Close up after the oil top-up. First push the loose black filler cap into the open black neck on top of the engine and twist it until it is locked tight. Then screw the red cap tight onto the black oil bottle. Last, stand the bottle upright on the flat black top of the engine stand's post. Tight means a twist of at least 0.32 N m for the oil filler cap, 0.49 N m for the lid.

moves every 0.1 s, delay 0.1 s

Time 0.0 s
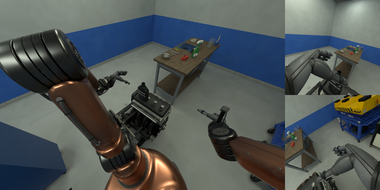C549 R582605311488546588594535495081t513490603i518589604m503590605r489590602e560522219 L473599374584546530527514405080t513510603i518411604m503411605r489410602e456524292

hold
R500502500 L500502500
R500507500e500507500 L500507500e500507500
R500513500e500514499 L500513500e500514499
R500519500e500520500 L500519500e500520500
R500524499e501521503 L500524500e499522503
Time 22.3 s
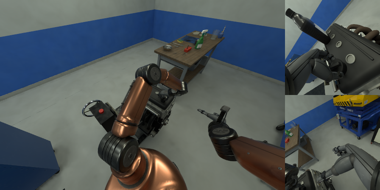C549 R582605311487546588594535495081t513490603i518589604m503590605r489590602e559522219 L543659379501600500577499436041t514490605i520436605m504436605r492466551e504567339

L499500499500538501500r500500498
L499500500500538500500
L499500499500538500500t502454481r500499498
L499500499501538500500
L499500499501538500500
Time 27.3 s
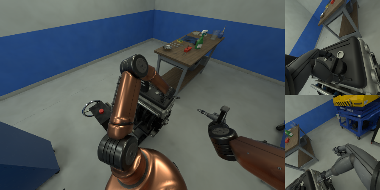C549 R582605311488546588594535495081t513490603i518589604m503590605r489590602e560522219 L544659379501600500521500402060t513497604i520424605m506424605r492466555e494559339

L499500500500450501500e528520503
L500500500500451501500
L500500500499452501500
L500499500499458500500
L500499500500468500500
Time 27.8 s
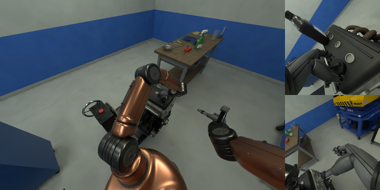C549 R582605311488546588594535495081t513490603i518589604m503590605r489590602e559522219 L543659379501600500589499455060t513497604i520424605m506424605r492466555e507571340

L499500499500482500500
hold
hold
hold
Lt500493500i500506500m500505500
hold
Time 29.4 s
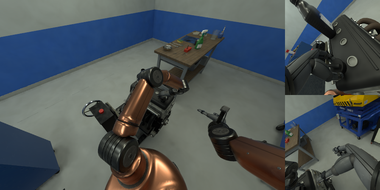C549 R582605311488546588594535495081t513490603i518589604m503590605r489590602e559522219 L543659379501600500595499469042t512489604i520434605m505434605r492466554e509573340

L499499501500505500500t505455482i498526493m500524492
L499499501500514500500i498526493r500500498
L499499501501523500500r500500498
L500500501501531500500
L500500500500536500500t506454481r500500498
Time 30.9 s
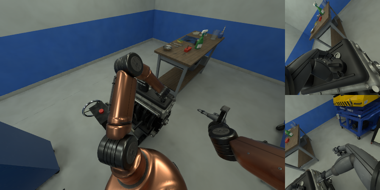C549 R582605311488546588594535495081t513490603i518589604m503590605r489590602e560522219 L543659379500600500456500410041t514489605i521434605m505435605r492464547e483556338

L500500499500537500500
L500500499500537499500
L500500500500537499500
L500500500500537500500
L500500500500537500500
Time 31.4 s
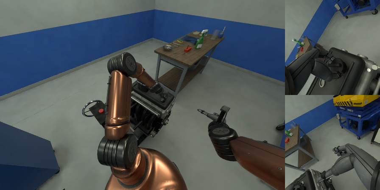C549 R582605311488546588594535495081t513490603i518589604m503590605r489590602e560522218 L543659379500600500409500459041t514488605i521434605m505435606r492464547e478557339

L500500500500537499500
L500500500500537499500e506515509
L500500500500537500500t503456482r499499500
L500500500500538500500
L499500500500534500500
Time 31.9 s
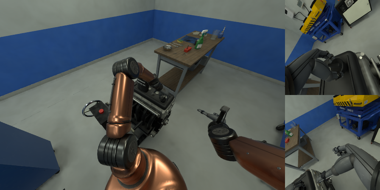C549 R582605311487546588594535495081t513490603i518589604m503590605r489590602e559522219 L543660379500600500404500528041t513488605i521434606m505435606r491464547e482565344

L499500500500527500500
L499500501500518500500
L499500501500508499500
hold
L499500501500500500500
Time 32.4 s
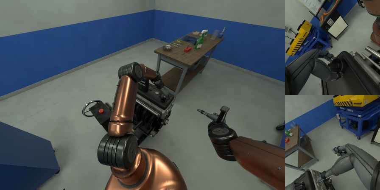C549 R582605311487546588594535495081t513490603i518589604m503590605r489590602e559522219 L543660379501600500416501554041t512488605i521434606m505434606r491464547e485571346

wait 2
Lt502476495i498514498m500513497
Lt500499500i500501500m500501500
Lt500502500i500498500m500498500
Lt500504500i500496500m500497500
Lt500511499i500491499m500491499r500501502
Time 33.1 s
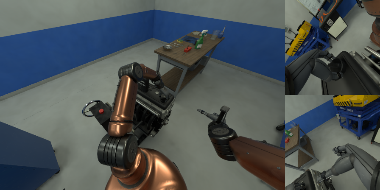C549 R582605311487546588594535495081t513490603i518589604m503590605r489590602e559522219 L543660379500600500416500555046t512490605i521431606m505431606r491464547e485571346

Lt501511499i499488499m500488499r500502505
Lt501506500i499491500r501502506
Lt501500500i499500500m500499499r501501505
Lm500503500r500501504
Lm500504500
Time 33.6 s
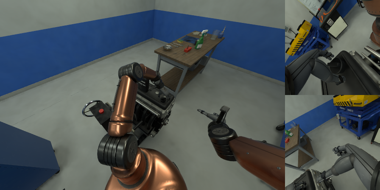C549 R582605311488546588594535495081t513490603i518589604m503590605r489590602e560522219 L543660379500600500416500554065t513499604i520422605m505421605r492466553e485571346

L501499500500493500500t500499500
L501499499500481500500
L500499499500468500500m500501500
L499499499500457500500
L499500500500451500500
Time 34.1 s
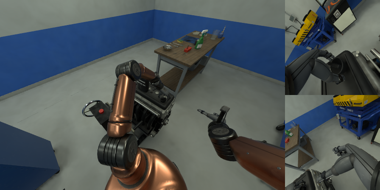C549 R582605311488546588594535495081t513490603i518589604m503590605r489590602e560522219 L544660379500600500402500522061t513497604i520424605m505424605r491467555e480563343

L500500500500450499500
L500499500500450500500
L499499500500450500500
L499500500500449500500e504497498
L499500501500449500500
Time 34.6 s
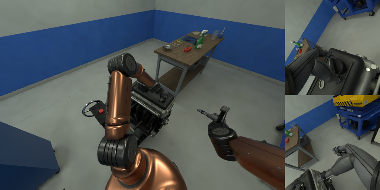C549 R582605311488546588594535495081t513490603i518589604m503590605r489590602e560522219 L544660379501600500424501434060t513497604i520424605m505424605r491467555e479556339

L499500501500450501500
L500499501500450501500e527505501
L500499501500450501500
L499500501500450501500
L500500501500449500500
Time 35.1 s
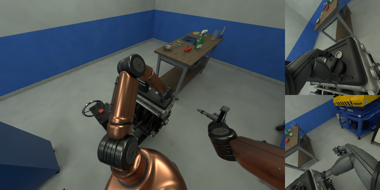C549 R582605311488546588594535495081t513490603i518589604m503590605r489590602e560522219 L543660379501600500508500400060t513497604i520424605m505424605r491467555e493560339

L500500500500449500500
L500499500500454501500e524522503
L500499500500462501500
L500500499500475500500
L500500499500489500500
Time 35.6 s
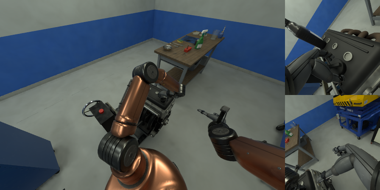C549 R582605311488546588594535495081t513490603i518589604m503590605r489590602e559522219 L544660379501600500579500438060t513497604i520424605m505424605r491467555e504569340

L499500500
hold
hold
hold
Lt500494500i500506500m500505500
hold
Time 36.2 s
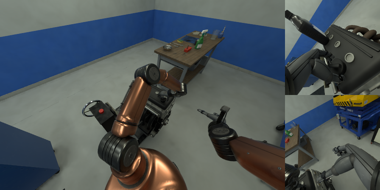C549 R582605311488546588594535495081t513490603i518589604m503590605r489590602e560522219 L543660379501600500581500442059t513496604i520425605m505425605r491467555e505569340

Lt500494500m500505500
Lt500494500i500505500m500505500
Lt499500500i500505500m500505500
Li500505500m500505500
Lt500501500i500505500m500505500
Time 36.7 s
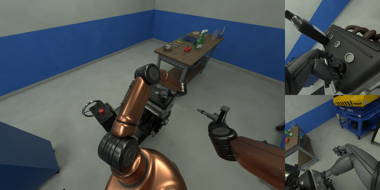C549 R582605311488546588594535495081t513490603i518589604m503590605r489590602e559522219 L543660379501600500581500442047t512492604i520433605m505433605r491467555e505569340

Lt501491500i500503500m500503500
Lt502472495i499511498m500510497r500499498
Lt504457487i498519496m499517494r501500497
L500500500500501500500t505454482i498522494m499521492
L499500500500510500500t505454481i498524493m499523491r500500498
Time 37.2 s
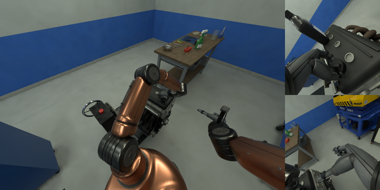C549 R582605311488546588594535495081t513490603i518589604m503590605r489590602e559522219 L543660379501600500581500441042t512489604i520434605m504435605r492466553e505569340

L499499500500520500500i498525493r500500498
L499500501500529500500r500500498
L499500501500536500500m501522492r500500498
L499500500501540500500
L499500500501540500500t502454481r500500498
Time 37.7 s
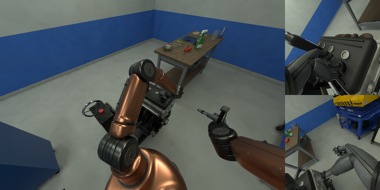C549 R582605311487546588594535495081t513490603i518589604m503590605r489590602e559522219 L543660379501600500538500408041t515489605i520434605m504435605r492466550e497562340

L500500500500540500500
L500500500500540500500
L499500500501540500500r500499499e474493500
L499500500501540500500
L500500500500540500500
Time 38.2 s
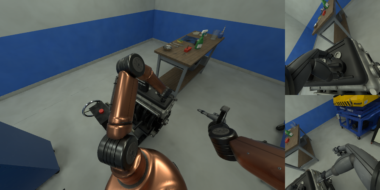C549 R582605311487546588594535495081t513490603i518589604m503590605r489590602e560522219 L543660379501600500467500406041t514489605i520434605m504435605r492465548e484557339

L500500500500540500500
L499500500501540500500r500499499
L499500500501540500500
L500500500500540500500
L500500500500540499500
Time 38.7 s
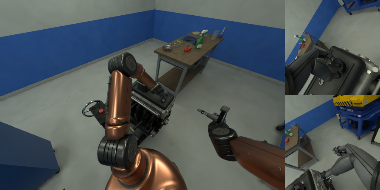C549 R582605311488546588594535495081t513490603i518589604m503590605r489590602e559522219 L544660379500600500412500453041t513488605i520434605m504435605r492464547e478557339

L499500500500540499500
L499500501500540500500e506514508
L500500501501540500500
L500500501501538499500
L499500501500533499500
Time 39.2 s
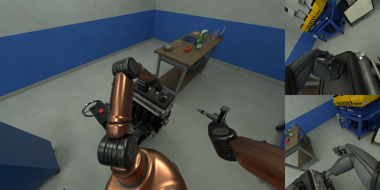C549 R582605311487546588594535495081t513490603i518589604m503590605r489590602e559522219 L543660379500600500403500524041t513488604i520434605m504435605r492464547e481565344

L499500501500526500500
L499500501500515500500
Lt500456482i498526493m501523491r500499500
hold
hold
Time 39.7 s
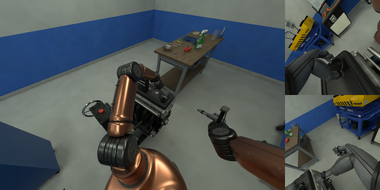C549 R582605311488546588594535495081t513490603i518589604m503590605r489590602e559522219 L543660379500600500412500547041t516488604i520433605m504435605r492464547e484570345

L499500500500507500500t498456482
L499500500500513500500
L499500500500510500500
Lt497456482
hold
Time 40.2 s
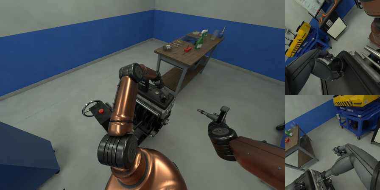C549 R582605311487546588594535495081t513490603i518589604m503590605r489590602e559522219 L543660379500600500417500556041t516488604i520433605m504435605r492463547e485572346

hold
L499500500500507499500t496456482
L499500500500512499500
L499500500500509500500
Lt495456482
hold
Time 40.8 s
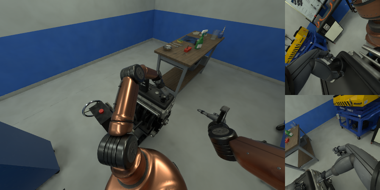C549 R582605311487546588594535495081t513490603i518589604m503590605r489590602e559522219 L543660379500600500424500564041t516488604i520433605m503435605r492463547e487574347

Lt494456481
L499500501500503500500
L499500501500511500500
L499499501501518499500
L499499501501515499500
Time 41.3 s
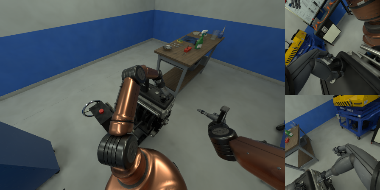C549 R582605311488546588594535495081t513490603i518589604m503590605r489590602e559522219 L543660379500600500432500573041t516487604i520433605m503435605r492463547e489577347

L499500501500507500500t493456481
L499499500
hold
L499500500500504500500
L499499500500513500500
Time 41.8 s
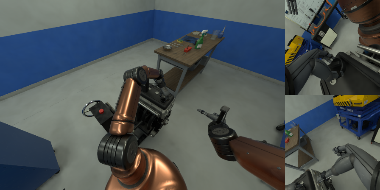C549 R582605311487546588594535495081t513490603i518589604m503590605r489590602e559522219 L543661379500600500436500577041t515487604i520433605m503435605r492463547e490578347

L499499500501521500500t492457481i498527492m502524490
L499500500500516500500
L497500499500508500500
Lt516463485i498525493m501519492
Lt520477491i497528492m500521491
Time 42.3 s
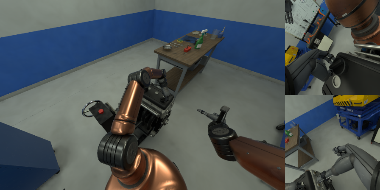C549 R581605311487546588593535495081t513490603i518589604m503590605r489590602e559522219 L545661379501600500452500588010t495463595i520438605m504443604r492463547e494582348

Lt519479491i497524493
Lt515488498i497518496m500511496r500501502
Lt513511506i498499500m501493500r500502505
Lt516530507i500487500m501481500r500501506
R497499500 L490500502t517534506i499485499m501479500r500501505
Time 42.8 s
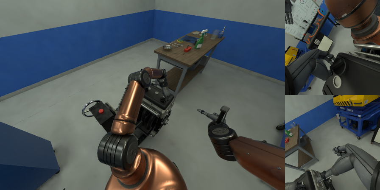C549 R581605311487546588594535495081t513490603i518589604m503590605r489590602e559522219 L544660379501600500453500588022t496470599i520434606m505437605r492465551e494582348

Lt518535504i500486499m501482499r500501504
Lt519530501i500494500m500493500
Lt509511499i500499500m500499500
Lt501498500i500502500m500502500
Lt496492501m500502500
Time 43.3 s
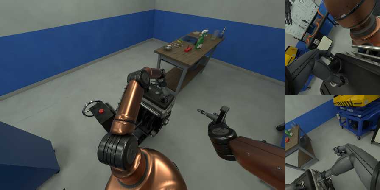C549 R582605311487546588594535495081t513490603i518589604m503590605r489590602e559522219 L543661379501600500453500588069t517505603i520423605m505422605r492466555e494582348

L502496500
R500500500 L500483500
L497468499500499500500
L486455497502494499500
R499499499 L473451496504488497500e466445484
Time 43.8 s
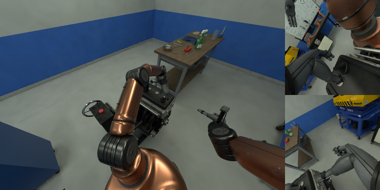C549 R582605311488546588594535495081t513490603i518589604m503590605r489590602e559522219 L541649379501600502450499586062t513498604i520423605m505423605r492466555e490572345

L455463494506479496500
L442480491508473495500
L435491490508470494500
L434497490508469494500
L435502491507469495500
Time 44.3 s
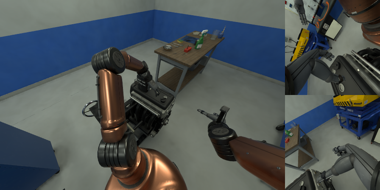C549 R582605311487546588594535495081t513490603i518589604m503590605r489590602e560522219 L512638375506598518415496552062t513498604i520423605m505423605r492466555e463545328

L436505491505470495500
L435508491504470496500
L435509492503469496500
L436510492501469497500
L437511493500470497500
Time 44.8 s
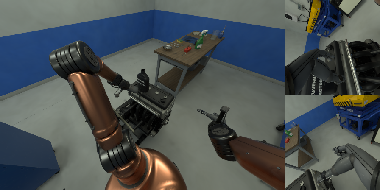C549 R582605311487546588594535495081t513490603i518589604m503590605r489590602e560522219 L476642371500596527400501497062t513498604i520423605m505423605r492466555e449537313

L437512494498470496500
L436513494497469496500
L437514494495470496500
L437514494494470495500
L436513495493470495500
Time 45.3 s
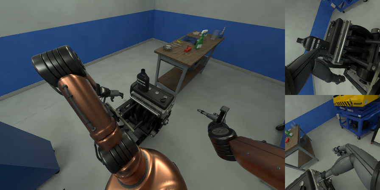C549 R582605311487546588594535495081t513490603i518589604m503590605r489590602e560522219 L442649367494598519418506444062t513498604i520423605m505423605r492466555e440540311

L436514495492470495500
L437514495492470494500
L442513495492472494500
L454510496494478495500
L468507497496485497500
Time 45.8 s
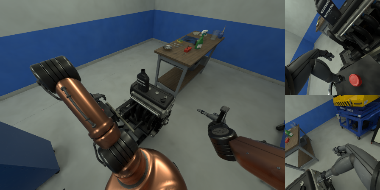C549 R582605311488546588594535495081t513490603i518589604m503590605r489590602e560522219 L411656364499600502456502410062t513498604i520423605m505423605r492466555e431548312

L484503499498493499500
L496500500499498500500
hold
hold
L500500500
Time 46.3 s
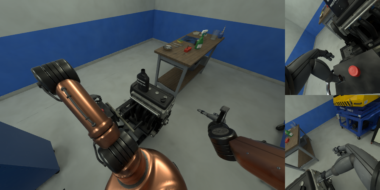C549 R582605311488546588594535495081t513490603i518589604m503590605r489590602e560522219 L407657363500600500462500407062t513498604i520423605m505423605r492466555e430550313

hold
L501508498
L502521496
L503531494
L502533494
L502530495
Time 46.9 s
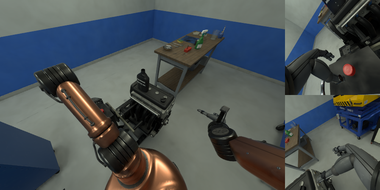C549 R582605311488546588594535495081t513490603i518589604m503590605r489590602e560522219 L408668361501600500462500407062t513498604i520423605m505423605r492466555e426556315

L502527497
L501523498
L500519499
L500513500
L500506500
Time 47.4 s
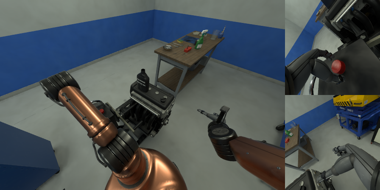C549 R582605311488546588594535495081t513490603i518589604m503590605r489590602e560522219 L408680360500600500462500408062t513498604i520423605m505423605r492466555e421565317

L500501500
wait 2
Lt500494500i500506500m500505500
hold
Li500506500m500505500
Lt500495500i500506500m500505500
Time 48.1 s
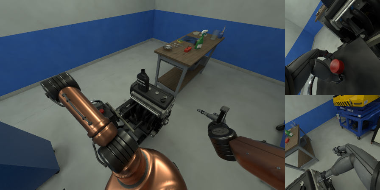C549 R582605311488546588594535495081t513490603i518589604m503590605r489590602e560522219 L408680360500600500462500407053t513494604i520428605m505427605r492466555e421565317

Lt500495500i500506500m500505500
Li500505500m500505500
Lt500495500i500505500m500505500
Lt500496500i500505500m500505500
Lt500496500m500505500
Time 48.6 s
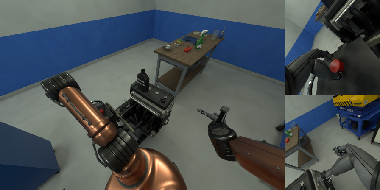C549 R582605311488546588594535495081t513490603i518589604m503590605r489590602e560522219 L408680360500600500462500407040t513488604i520436605m505434605r492466555e421565317

Lt500496500i500505500m500505500
Lt500501500i500499500m500505500
Lm500505500
Lt500492499i499504499m500503499
Lt502473493i499513497m500509496r500500498
